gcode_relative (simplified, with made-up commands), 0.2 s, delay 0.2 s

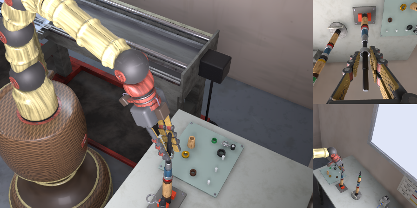R 623 -319 304, 37 -14 -92, 35 94 -1, 25. Camera 707 -913 1166, -13 65 -75, 98 20 0

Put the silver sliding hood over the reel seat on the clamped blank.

G91 G1 X0.4 Y-0.3 Z-2.2 A0.0 B0.0 C0.0 S17.9
